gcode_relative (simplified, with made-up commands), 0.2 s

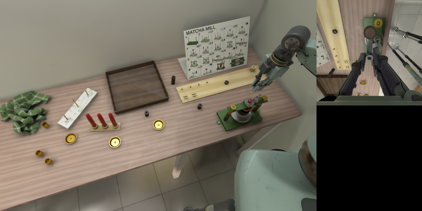R 595 18 240, -5 10 -99, -90 -44 0, 17. Base. Camera 30 364 941, 50 8 -86, 14 -99 -1

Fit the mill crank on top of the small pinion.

G91 G1 X0.0 Y0.0 Z0.0 A0.0 B0.0 C0.0 S9.9
